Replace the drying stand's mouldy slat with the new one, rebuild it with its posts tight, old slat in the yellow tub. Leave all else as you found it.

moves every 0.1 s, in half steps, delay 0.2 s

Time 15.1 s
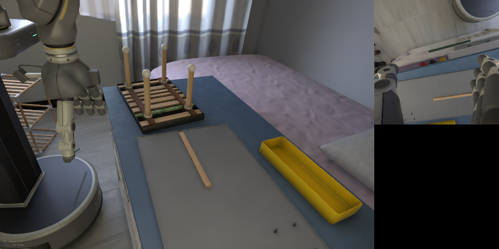C535 R440585365500600500492500600152t500408676i530590678m500590678r470590678e364466403

hold
B500500498
B500500492
B500500484
B500500476
R498500498 B500500468
B500500461
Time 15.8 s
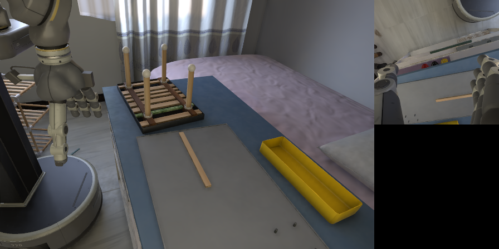C535 R438585362500600500494500600152t500408676i530590678m500590678r470590678e362466401

B500500454
R499500498 B500500448
B500500442
B500500437
B500500433
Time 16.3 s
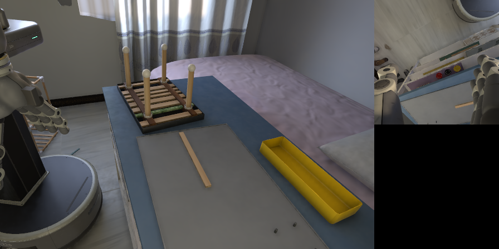C535 R417585341500600500512500599152t500408676i530590678m500590678r470590678e352466394

B500500428
R498498501 B500500424
B500500422
B500500420
R500500500 B500500419
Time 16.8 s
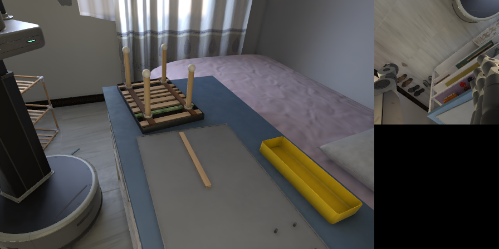C535 R380585316500600500539500592152t500408676i530590678m500590678r470590678e332466386

B500500418
B500500418
B500500419
B500500421
B500500424
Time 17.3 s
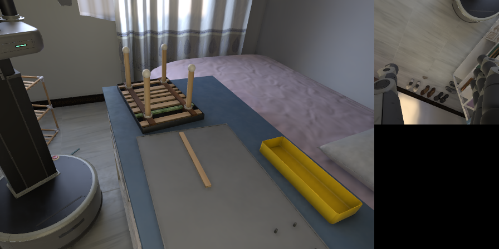C535 R331585302500600500565500576152t500408676i530590678m500590678r470590678e307466383

B500500427
B500500431
B500500436
B500500441
R502500501 B500500446
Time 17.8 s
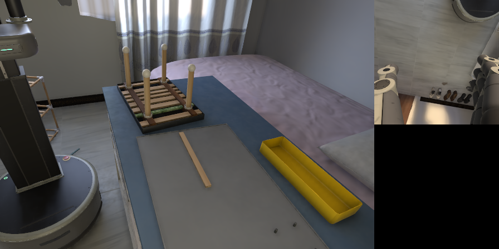C535 R289585303500600500583500556152t500408676i530590678m500590678r470590678e284466388

B500500453
B500500460
R502500498 B500500467
B500500474
B500500482
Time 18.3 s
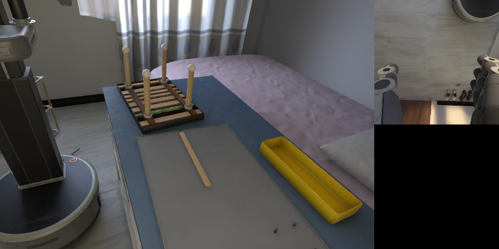C535 R256585311500600500593500538152t500408676i530590678m500590678r470590678e269466395

R502498500 B500500490
B502500497
B510500500
R502502498 B522500501
B534500501
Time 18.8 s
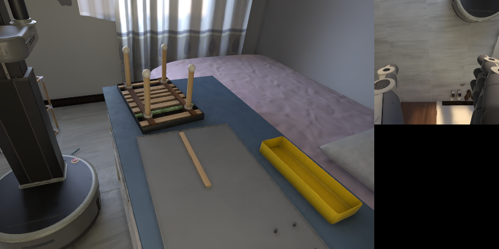C535 R249584313500600500594500533152t500408676i530590678m500590678r470590678e266466397

B544500500
B553500500
B559500500
R500500498 B562500500
B562500500
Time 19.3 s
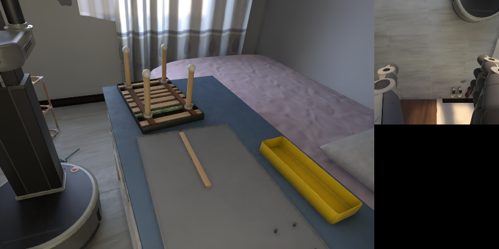C535 R257585292500600500594500534152t500408676i530590678m500590678r470590678e272466378

B559500501
B553500501
B546500500
B536500500
B525500500
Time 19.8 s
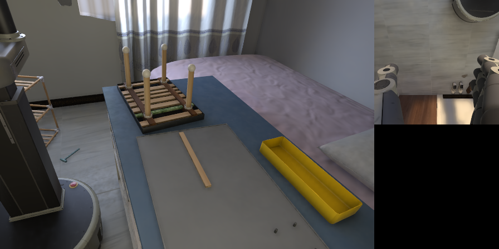C535 R268585261500600500594500534152t500408676i530590678m500590678r470590678e283466347

B512500500
B503500502
B500500508
B502500515
B504500523
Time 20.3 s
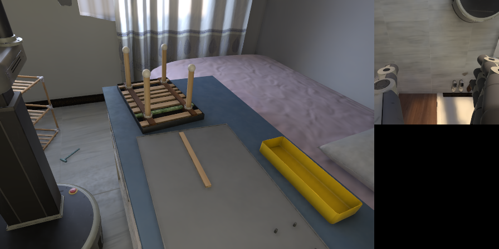C535 R271585253500600500594500534152t500408676i530590678m500590678r470590678e288466336

R504500497 B505500530
B505500536
B506500542
B507500548
B509501554
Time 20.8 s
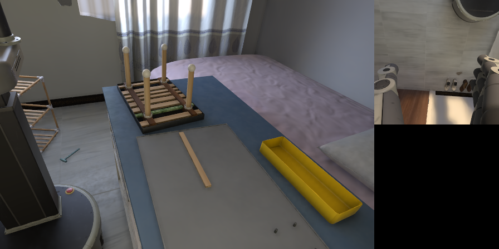C535 R289584245500600500590500544152t500408676i530590678m500590678r470590678e295466331

R502500501 B510501559
B510501563
B510501568
B511501572
B512501575
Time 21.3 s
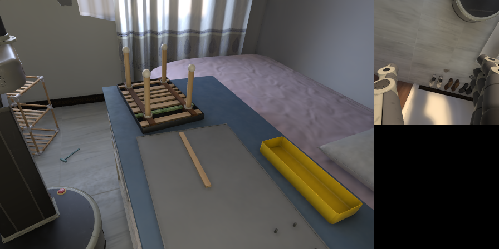C535 R328585234500600500578500563152t500408676i530590678m500590678r470590678e313466320

R503500499 B512501577
B512501580
B513501581
B513501582
B513501583
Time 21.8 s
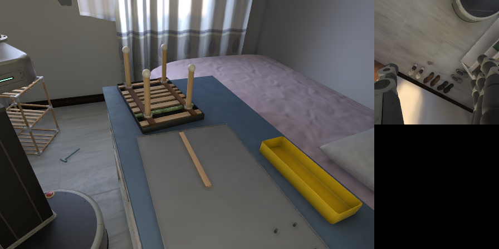C535 R381585235500600500556500583152t500408676i530590678m500590678r470590678e341466312

B513501583
B513501581
B512501580
B512501578
B512501575
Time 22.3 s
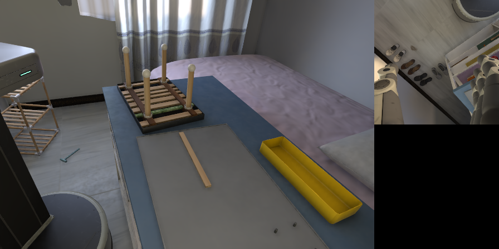C535 R430585249500600500530500595152t500408676i530590678m500590678r470590678e373466313

B511501571
B510501568
B510501563
B509501558
B508501553
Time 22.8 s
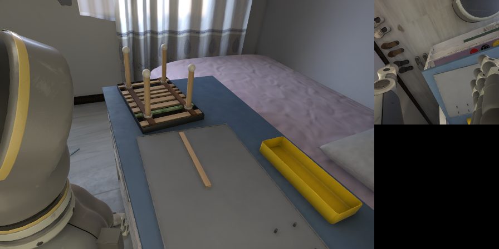C535 R476585281500600500499500600152t500408676i530590678m500590678r470590678e400466322

R498500498 B507501548
B507501542
B506501535
B504501528
B503501522
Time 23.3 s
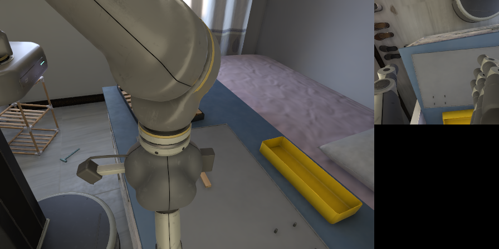C535 R498585305500600500481500598152t500408676i530590678m500590678r470590678e417466333

R498498498 B502501515
R498500498 B501501508
R498500498
hold
hold
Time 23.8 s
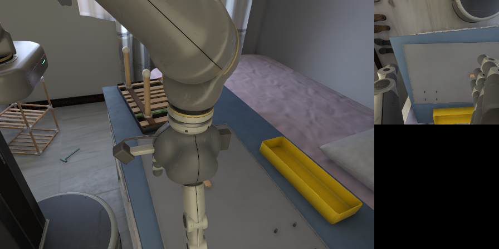C535 R504585314500600500475500597152t500408676i530590678m500590678r470590678e422466338

hold
Ri500502499r500502499 B500500500
Ri500511495r500511495
Ri500517491r500517491
Ri500523487r500523487
Ri500521487r500521487
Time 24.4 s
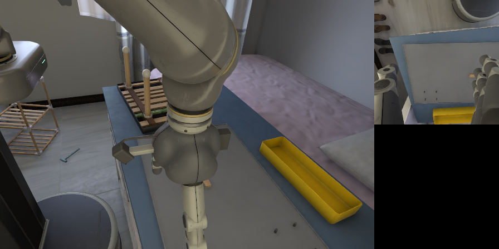C535 R504585314500600500475500597152t500408676i530597675m500590678r470597675e422466338

Ri500518487r500518487
hold
hold
hold
R500486500t500508500m500492500
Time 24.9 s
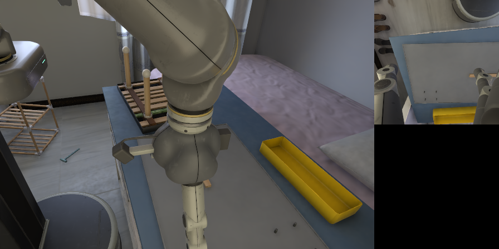C535 R504585314500600500475500597152t500407676i530624658m500590678r470624658e422466338

R498470506500504500500t500512500m500488500
R493456524500518500500t500511500m500489500
R487454544500534500500t500509499m500490499
R482466568500554500500t500507499m500490499
R480482586500568500500t500507499m500489499
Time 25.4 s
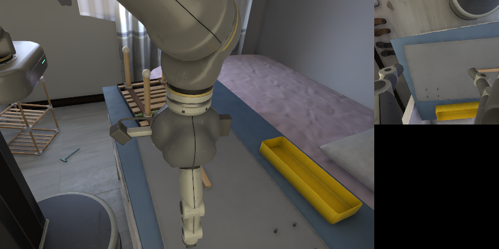C535 R503578317500600500484500599135t500419677i530625657m500577679r470625657e420462341

R476490591500572502500t500507500m500488500
R476492593500574502500t500507500m500487500
R476492591502574500500t500508500m500487500
R476492593502574500500t500509500m500487500
R476492591500574500500t500509500m500487500
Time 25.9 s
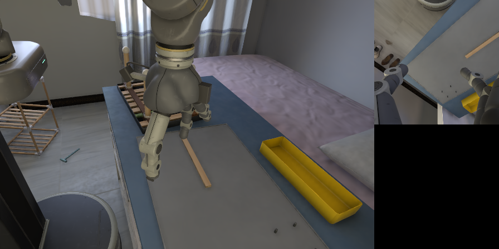C535 R497573341500600499548500588106t500429676i530625657m500559678r470625657e417450357

R476490591500574500500t500509500m500488500
R476490593502574500500t500509500m500490500
R476492591502574502500t500510500m500495500
R478492592502574502500t500510500m500497500
R478492592500574500500t500510500m500498500
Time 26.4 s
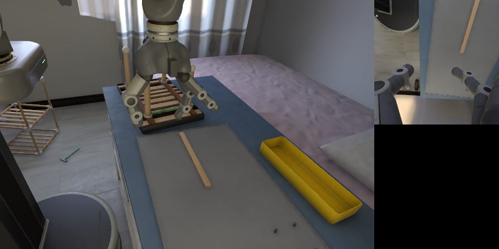C535 R490571367500600500594500534076t500442676i530625657m500541678r470625657e412442373

R476492593500574500500t500512500
R476490593502574500500t500501500
R478490592502574500500t500507499i500498502m500487498r500498502
R478492592500574500500t500504500i500500499m500499500r500500499
R476492593500574500500t500505500m500503501
